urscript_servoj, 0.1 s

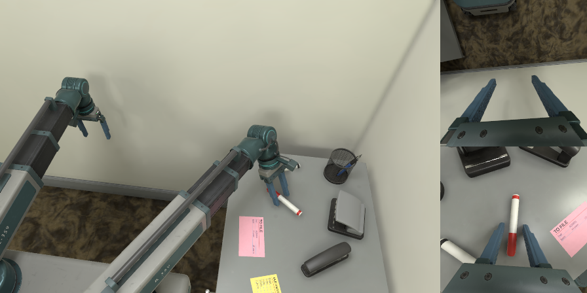R joints 30 103 46 -28 -94 -83, 457 -533 747, -29 -37 -88, -79 61 0, 40. L joints 0 100 100 0 -90 0, 651 169 719, 0 0 -100, 0 100 0, 80. Torso joints 468. Camera -89 -403 1669, 62 8 -78, 13 -99 1
servoj([0.5244, 0.103, 0.046, -0.4856, -1.6354, -1.4512]) # right
rq_move(128) # right
servoj([-0.0003, 0.100, 0.100, 0.0001, -1.5711, 0.0002]) # left
rq_move(0) # left
set_torso([0.468])

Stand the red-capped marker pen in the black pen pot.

servoj([0.5242, 0.104, 0.046, -0.4850, -1.6363, -1.4514]) # right
rq_move(217) # right
